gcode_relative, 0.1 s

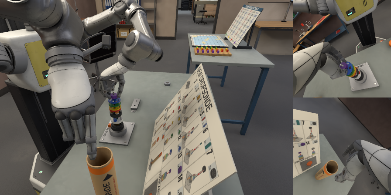R 711 -384 313, 0 0 -100, 70 -71 0, 48, tips 11 7 134, 16 95 135, 7 47 80, -11 43 71. L 541 -75 208, 0 -1 -100, 89 46 0, 18, tips 16 -32 134, 26 -66 136, 6 -67 135, -11 -44 69. Base. Camera 933 -574 566, -38 77 -52, 90 43 -1

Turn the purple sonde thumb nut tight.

T1 G91 G1 X0.1 Y-0.3 Z-0.1 A0.0 B0.0 C0.0 S47.9
T2 G91 G1 X-0.4 Y0.0 Z0.1 A0.3 B0.1 C-5.7 S2.8
T2 M100 (thumb) 0.5 -1.5 -0.5
T2 M100 (index) 0.3 1.2 -0.3
T2 M100 (middle) 0.3 2.4 -0.7
T2 M100 (ring) 0.0 -0.1 -2.3
